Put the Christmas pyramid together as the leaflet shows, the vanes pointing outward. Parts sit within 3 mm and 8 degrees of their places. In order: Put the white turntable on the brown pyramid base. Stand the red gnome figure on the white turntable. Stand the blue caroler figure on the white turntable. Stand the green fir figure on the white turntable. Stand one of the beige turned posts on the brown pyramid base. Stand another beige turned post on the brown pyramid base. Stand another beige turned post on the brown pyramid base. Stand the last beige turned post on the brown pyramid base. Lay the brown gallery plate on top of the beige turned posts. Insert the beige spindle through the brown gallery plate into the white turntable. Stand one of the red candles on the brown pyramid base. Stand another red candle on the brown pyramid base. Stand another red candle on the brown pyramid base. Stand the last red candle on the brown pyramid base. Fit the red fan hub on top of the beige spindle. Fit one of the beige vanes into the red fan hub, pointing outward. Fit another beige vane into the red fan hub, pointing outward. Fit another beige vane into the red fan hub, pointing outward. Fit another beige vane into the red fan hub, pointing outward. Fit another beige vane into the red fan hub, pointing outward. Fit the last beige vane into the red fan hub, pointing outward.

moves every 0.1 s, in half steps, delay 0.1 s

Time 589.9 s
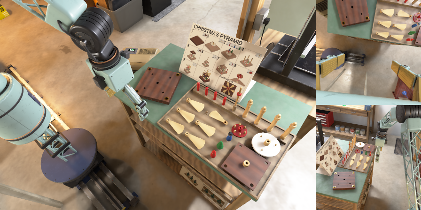C554 R452647362500600500575500434176e362490387

hold
B500498500
B500492500
B500483500
B499473500
B499465500
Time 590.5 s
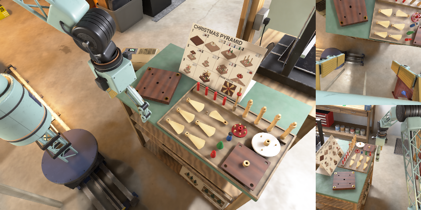C554 R456647358500600500575500434176e367489383

B500458500
B500451499
B499445499
B499440500
B499437500
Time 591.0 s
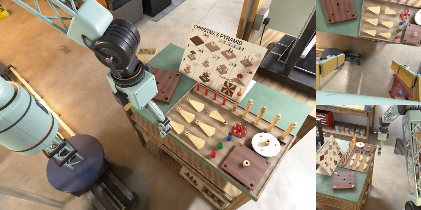C554 R473647342500600500575500433176e381489370

B499434500
B499433499
B499432499
B499433500
B499435500
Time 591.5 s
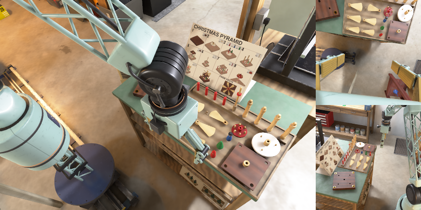C554 R502647316500600500575500433176e412490341

B499438500
B500443500
B500448500
B499454499
B499461499
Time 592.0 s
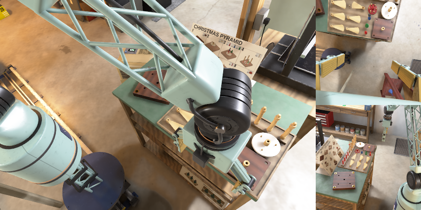C554 R523647296500600500574500433176e434490321

B500468500
B500477500
B500485500
hold
hold
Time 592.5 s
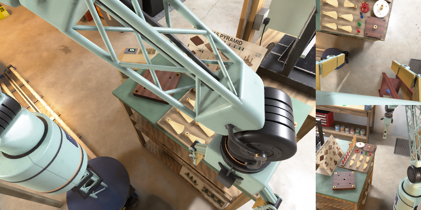C554 R532647288500600500574500433176e442490314

hold
hold
hold
hold
R500500500
R500510500e500510500
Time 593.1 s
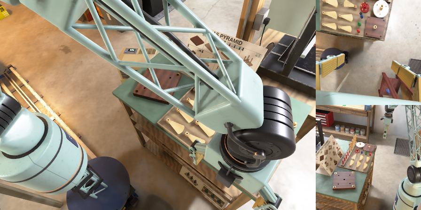C554 R531647288500600500574500433176e442490314

R500524500e500524500
R500542500e502540500
R500552500e504546500
R500552500e504546498
R500546500e502542500
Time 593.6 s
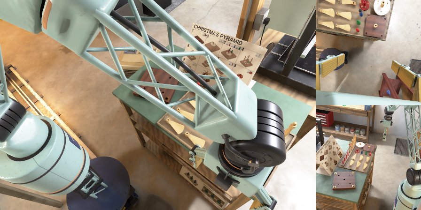C554 R532658288500600500574500433176e443499313

R500540500e498540500
R500540500e498542500
R500534500e496540500
R500522500e494530502
hold
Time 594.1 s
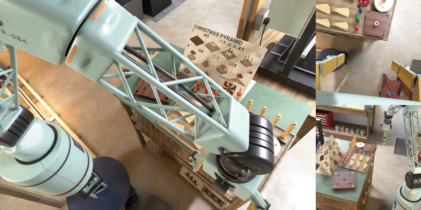C554 R531667288500600500574500433176e442509314

hold
hold
hold
hold
R502490502
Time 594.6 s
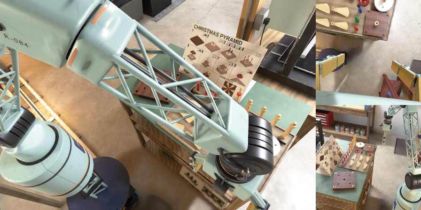C554 R531667288500600500574500433176e442510314

R510480508500502500460
R531476525500506500460
R554486544500510500460
R571502559500512500460
R579514564500514500460
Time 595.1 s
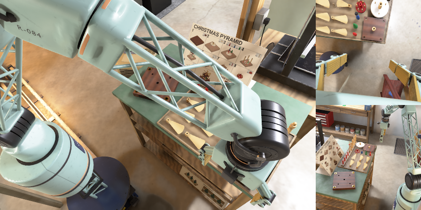C554 R539663295500600500571500429156e444510317

R581520566500514500460
R581520566500514498460
R581520566500514496460
R581520566502514496460
R581524566502514496460
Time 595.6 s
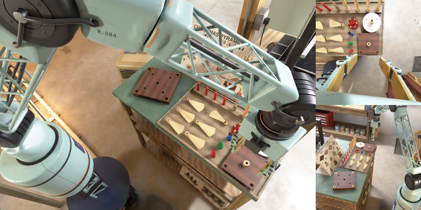C554 R561668312499600499560500420084e459523325

R581524566502514496469
R581526566502514496500
R581532564500514496500
R577540563500514496500
R573548561502514496500
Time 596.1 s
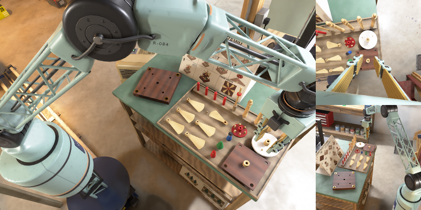C554 R582674329498600499549500413045e474540335

R566560551502512496500
R556568543502510496500
R537570530
R521560515502504494500
R508544504
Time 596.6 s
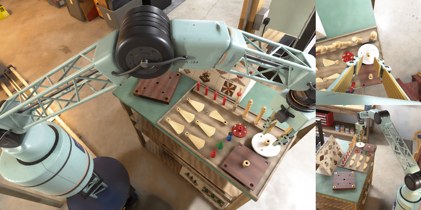C554 R596691341498600500541500409045e488563342

R502528500
R500512500
hold
hold
R498510498
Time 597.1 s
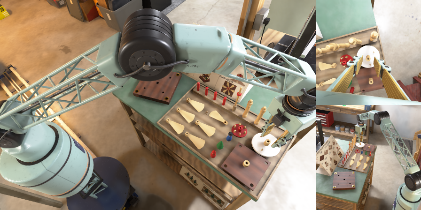C554 R596695341500600500541500409045e488564342

R496522498
R498534498
R500536500
R500530500
R500518500
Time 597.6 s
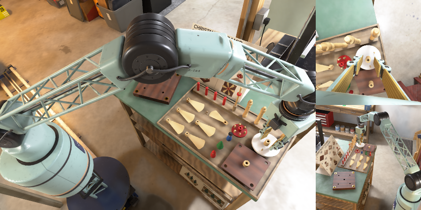C554 R596702341500600500541500409045e489566341

R500508500
hold
hold
R500500500500498500464
hold
hold
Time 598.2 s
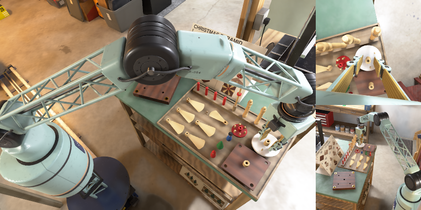C554 R596704341500600500541500409045e490567341

hold
hold
R500500500
R500498500
R500486500
